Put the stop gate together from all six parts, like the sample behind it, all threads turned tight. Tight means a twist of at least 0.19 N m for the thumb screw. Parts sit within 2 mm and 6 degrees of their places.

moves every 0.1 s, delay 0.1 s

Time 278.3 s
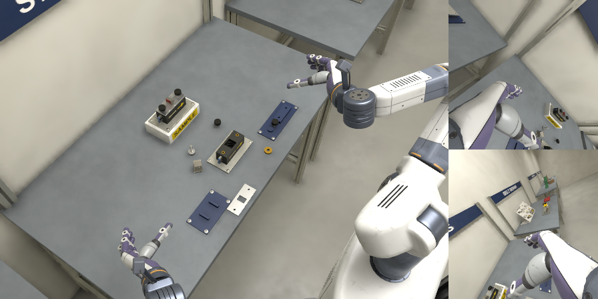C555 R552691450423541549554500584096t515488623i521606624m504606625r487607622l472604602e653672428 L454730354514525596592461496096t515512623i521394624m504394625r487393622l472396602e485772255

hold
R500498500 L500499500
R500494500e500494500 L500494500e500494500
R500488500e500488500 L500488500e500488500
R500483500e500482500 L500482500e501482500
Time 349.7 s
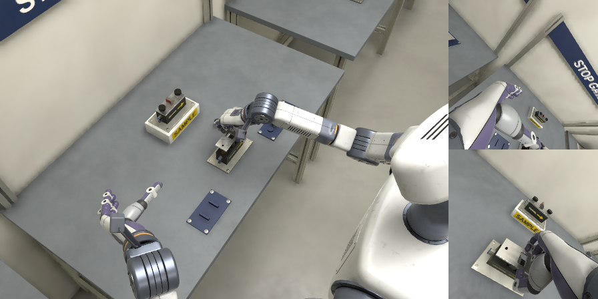C555 R505771457500600500416500555024t517520607i516574608m507545563r490543556l478542551e604742425 L454683354514525596592461496096t515512623i521394624m504394625r487393622l472396602e485725255

R500500500
hold
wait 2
R500500500496500499500
R499500500493499499500
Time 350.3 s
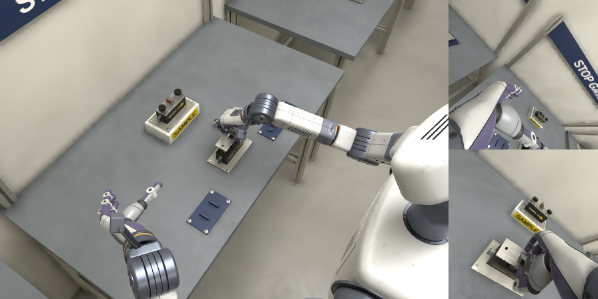C555 R505772456500600500416500555024t517520607i516574608m507545563r490543556l478542551e605742425 L454683354514525596592461496096t515512623i521394624m504394625r487393622l472396602e485725255

R499500501491499498500
R499502500492499498500
R499503500494499499500
R500505500
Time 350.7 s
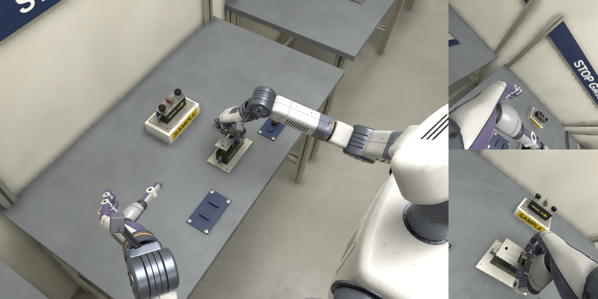C555 R505772456503599488416509553024t517520607i516574608m507545563r490543556l478542551e602741427 L454683354514525596592461496096t515512623i521394624m504394625r487393622l472396602e485725255

R501504500
R500503499
R500502499501500501500
R501502499502500502500
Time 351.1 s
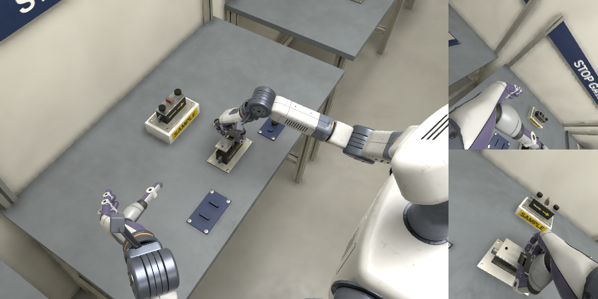C555 R505774456503599487415509553024t517520607i516574608m507545563r490543556l478542551e602741427 L454683354514525596592461496096t515512623i521394624m504394625r487393622l472396602e485725255

R502502500503500503500
R501502501503500505500
R501505501503501505500
R501506501503500504500
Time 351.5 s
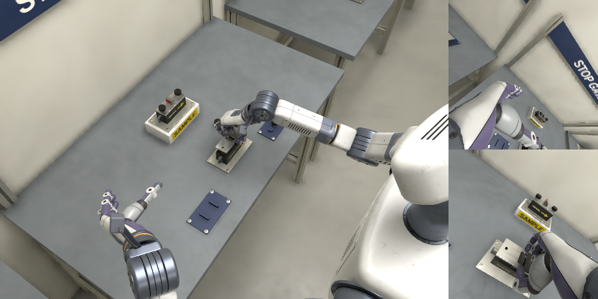C555 R505775456497600491415503553024t517520607i516574608m507545563r490543556l478542551e605742425 L454683354514525596592461496096t515512623i521394624m504394625r487393622l472396602e485725255

R501508500502500503500
R500509501
R500510500
R500509499
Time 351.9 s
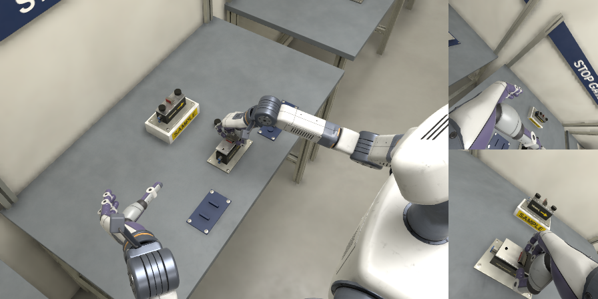C555 R505778457494600493415498553024t517520607i516574608m507545563r490543556l478542551e607744423 L454683354514525596592461496096t515512623i521394624m504394625r487393622l472396602e485725255

hold
R500502500
hold
hold
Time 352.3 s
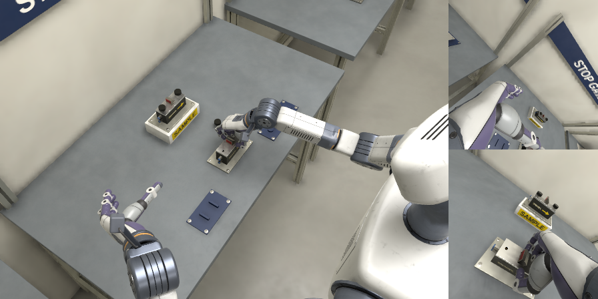C555 R505780457494600493415499553024t517520607i516574608m507545563r490543556l478542551e607744423 L454683354514525596592461496096t515512623i521394624m504394625r487393622l472396602e485725255

R500499500
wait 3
R500500500500500499500t499514495
hold
R500501500
R500502500
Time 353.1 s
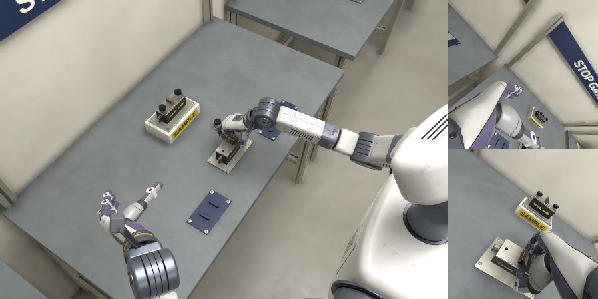C555 R505780457495600493415499553024t516520607i516574608m507545563r490543556l478542551e607744423 L454683354514525596592461496096t515512623i521394624m504394625r487393622l472396602e485725255

hold
R500500500501500500500
hold
hold
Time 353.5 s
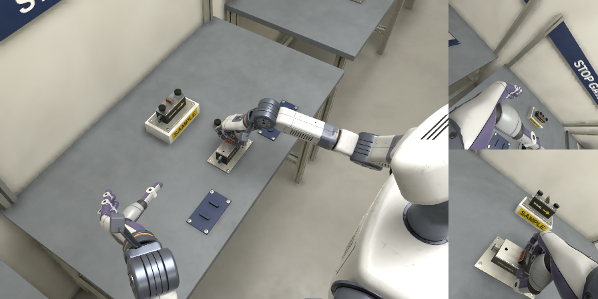C555 R505781457495600494415499553024t515520607i516574608m507545563r490543556l478542551e607744423 L454683354514525596592461496096t515512623i521394624m504394625r487393622l472396602e485725255

R500500500t501511497i502489496
Rt500504499i501496499
Rt500499500i500501500
Rt499497500i499503500
Rt499495500i499506501
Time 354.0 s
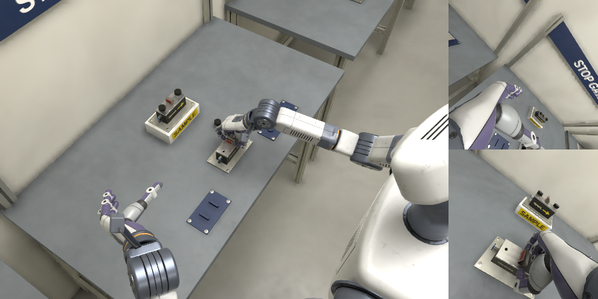C555 R505781457495600494415499553025t515520607i517574608m507545563r490543556l478542551e607744423 L454683354514525596592461496096t515512623i521394624m504394625r487393622l472396602e485725255

Rt499492504i498509506m500499505r500498504l501498503
Rt500495504i499505505m500499506l500499503
Rm500500506r500498507l501498505
Rt501499502m500500506r500500504l500499503
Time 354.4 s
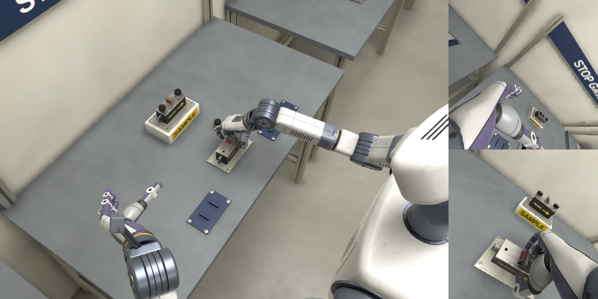C555 R505781457495600494415499553036t514512610i515583613m507544567r490541559l478541553e607744423 L454683354514525596592461496096t515512623i521394624m504394625r487393622l472396602e485725255

R500496500m500499505r500500502
R500492500r500500502l500500502
R500487500r500500502
R500484500r500500502
